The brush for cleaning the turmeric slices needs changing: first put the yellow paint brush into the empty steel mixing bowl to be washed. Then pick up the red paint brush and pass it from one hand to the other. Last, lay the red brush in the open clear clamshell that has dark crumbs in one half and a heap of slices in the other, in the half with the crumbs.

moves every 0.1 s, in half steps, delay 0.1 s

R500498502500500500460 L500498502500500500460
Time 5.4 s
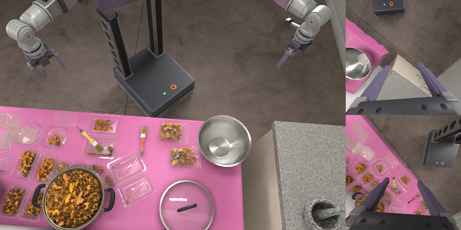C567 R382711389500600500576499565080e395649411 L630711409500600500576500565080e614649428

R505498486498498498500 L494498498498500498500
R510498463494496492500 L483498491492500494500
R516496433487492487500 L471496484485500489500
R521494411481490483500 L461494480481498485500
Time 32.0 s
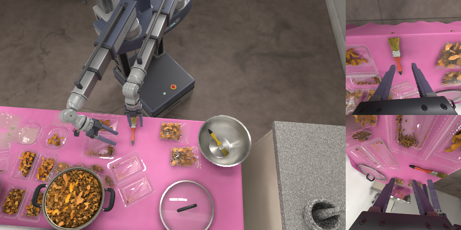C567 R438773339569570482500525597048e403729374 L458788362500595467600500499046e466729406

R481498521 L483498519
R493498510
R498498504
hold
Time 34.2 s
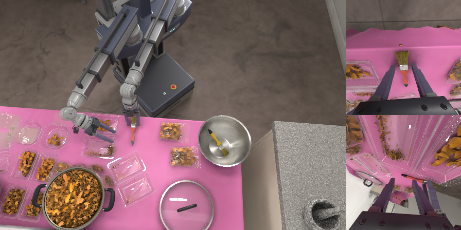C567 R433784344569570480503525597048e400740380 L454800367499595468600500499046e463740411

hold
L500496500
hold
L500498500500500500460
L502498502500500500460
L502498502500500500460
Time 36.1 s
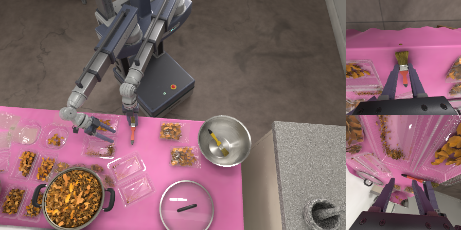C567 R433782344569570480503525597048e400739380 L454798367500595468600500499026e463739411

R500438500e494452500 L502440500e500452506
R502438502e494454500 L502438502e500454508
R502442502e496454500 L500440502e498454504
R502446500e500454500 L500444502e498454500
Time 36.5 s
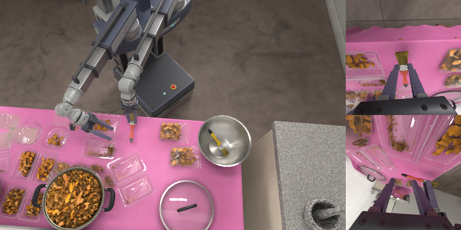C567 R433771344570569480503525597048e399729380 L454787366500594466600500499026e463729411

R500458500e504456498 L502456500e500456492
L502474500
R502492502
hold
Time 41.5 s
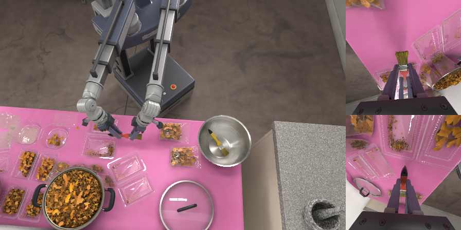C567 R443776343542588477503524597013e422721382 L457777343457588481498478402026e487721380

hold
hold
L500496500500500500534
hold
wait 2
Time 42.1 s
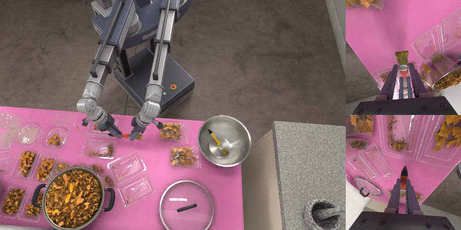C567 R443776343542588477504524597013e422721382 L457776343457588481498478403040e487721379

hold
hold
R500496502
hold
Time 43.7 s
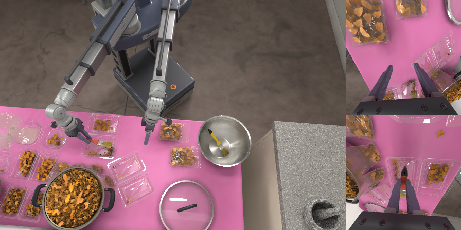C567 R403780337529594481518514597013e395721373 L475780341481593470494469405060e491721385

R488498499 L510498501498500492500
hold
R500498500
hold
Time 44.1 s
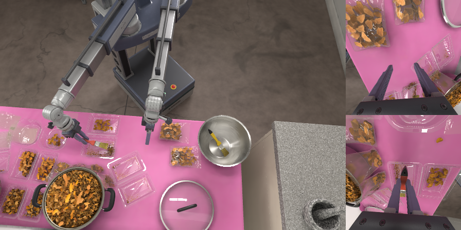C567 R401780337528594481518514597013e393721372 L476780341484594469493468406060e490721386

R502498500500500500500
hold
R502508502e500510498 L502508502e500510500
R502524502e500528498 L502524502e500528500
R500542502e502540498 L502542500e500540498
R500548500e502546496 L500548500e498546496
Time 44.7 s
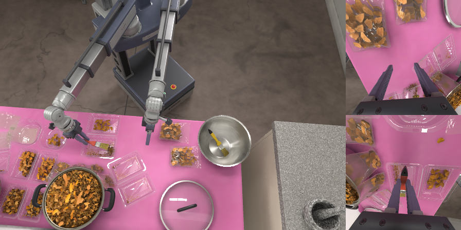C567 R401785337528594481518514597013e394726372 L476785341484594469493468406060e490726386

R502548500500500500500e502548496 L500548500e498548498
R502538502e500542498 L500538502e500542502
R500522502e498526500 L502522502e500526502
hold
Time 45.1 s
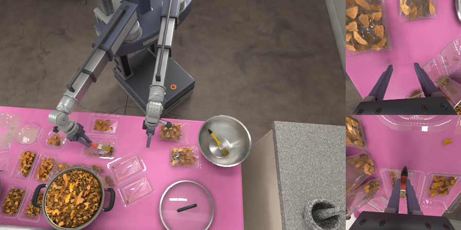C567 R401794337528594482518514597013e394734372 L476793341484594469493468406060e490734386

hold
hold
hold
hold
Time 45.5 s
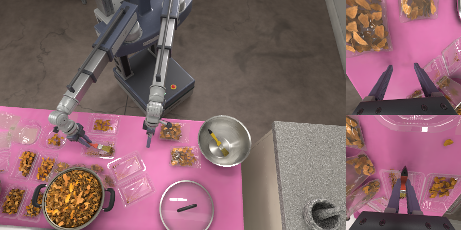C567 R401794337528594482518514597013e393734372 L476793341484594469493468406060e490734386

hold
hold
hold
hold
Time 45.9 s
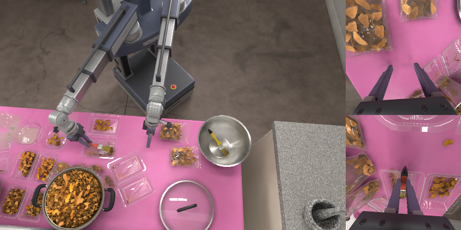C567 R401794337528594482518514597013e393734372 L476793341484594469493468406060e490734386

hold
hold
hold
hold
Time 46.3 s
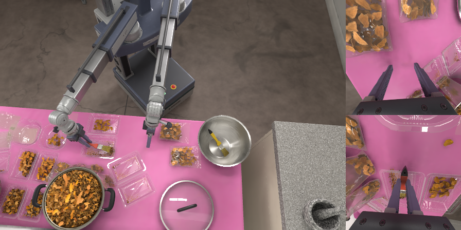C567 R401794337528594482518514597013e393734372 L476793341484594469493468406060e490734386

R502496502500500500529
hold
hold
hold
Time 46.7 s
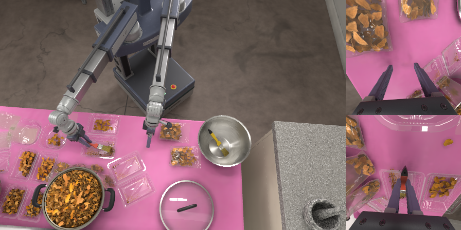C567 R401794337528594482518514597016e393734372 L476793341484594469493468406060e490734386

hold
hold
hold
hold
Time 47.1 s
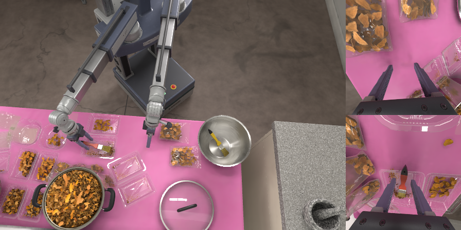C567 R401794337528594482518514597042e394734372 L476793341484594469493468406060e490734386

hold
hold
hold
hold
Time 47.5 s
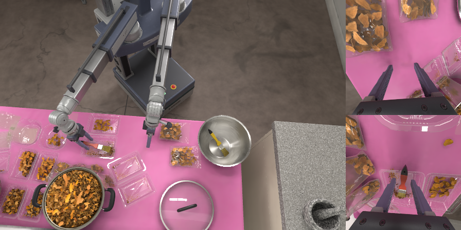C567 R401794337528594482518514597042e394734372 L476793341484594469493468406060e490734386

hold
R500492500 L500492502
R500478500e500482498 L500478502e500482500
R502462502e500466500 L500462502e500466500
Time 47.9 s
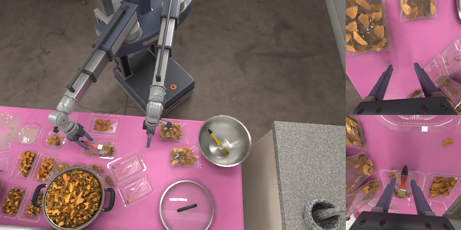C567 R401793337528594482518513597042e393734372 L476793341484594469493468406060e490734386

R502446502e498456502 L502448500e502456502
R502438502e494454504 L502438500e504454508
R500438500e494454502 L502440502e502454506
R500438500e496454502 L502438502e502454506
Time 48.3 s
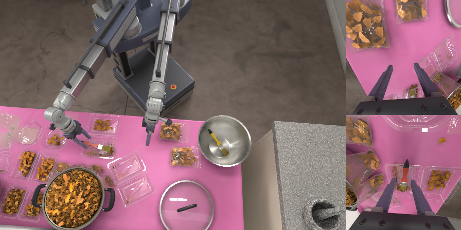C567 R401782337529594481519514597042e393723372 L476782341483593468493467406060e490723386

R500438500e498454500 L502438500e500454502
R502442502e500454500 L500442500e500454500
R502444502e502454500 L500444502e498454498
R502452502e504454496 L500452502e496454494
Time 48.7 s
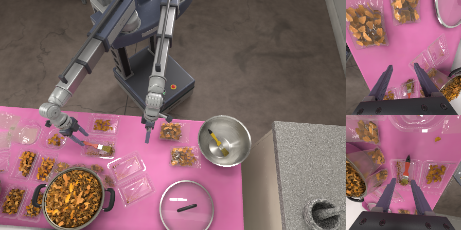C567 R401772337529594481519514597042e393713372 L476772341483593468493467406060e490713386

R500468502e504468496 L502468502e498468494
hold
hold
R502498500
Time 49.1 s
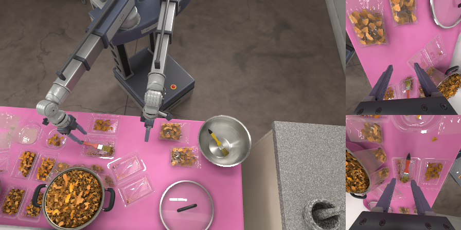C567 R401769337528594482518513597042e393709372 L476768341484594469493468406060e490709386

hold
hold
hold
hold
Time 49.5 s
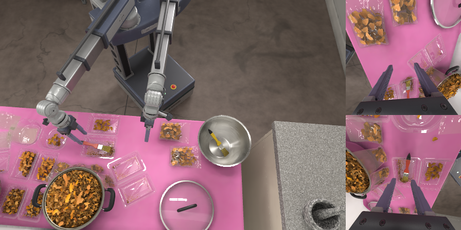C567 R401769337528594482518514597042e393709372 L476768341484594469493468406060e490709386

hold
hold
hold
hold
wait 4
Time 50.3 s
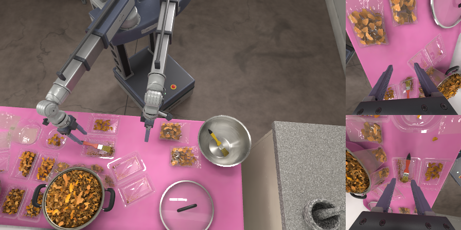C567 R401769337528594482518514597042e394709372 L476768341484594469493468406060e490709386

hold
hold
hold
hold
hold
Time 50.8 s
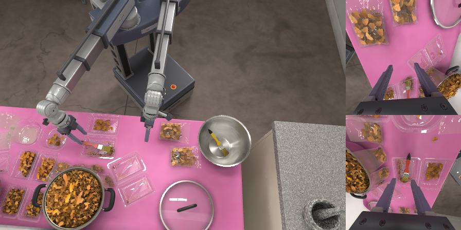C567 R401769337528594482518514597042e394709372 L476768341484594469493468406060e490709386

hold
hold
hold
hold
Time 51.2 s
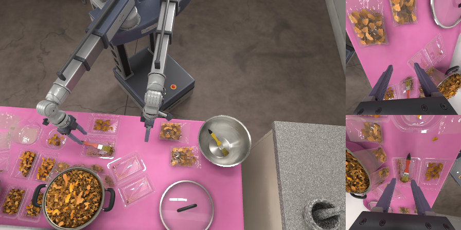C567 R401769337528594482518514597042e394709372 L476768341484594469493468406060e490709386

hold
hold
hold
hold
hold
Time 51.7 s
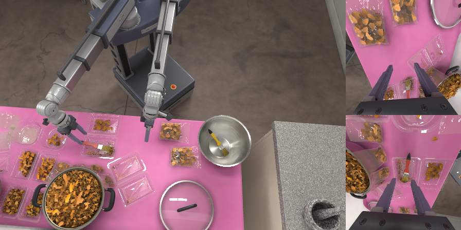C567 R401769337528594482518514597042e394709372 L476768341484594469493468406060e490709386

hold
hold
hold
hold
hold
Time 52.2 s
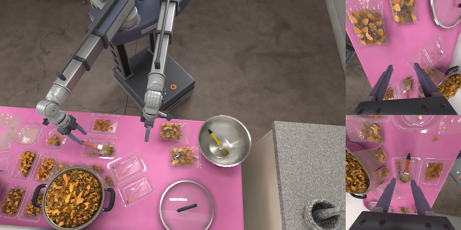C567 R401769337528594482518514597042e394709372 L476768341484594469493468406060e490709386

hold
hold
hold
hold
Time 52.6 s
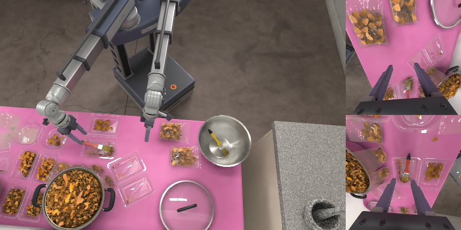C567 R401769337528594482518514597042e394709372 L476768341484594469493468406060e490709386

done
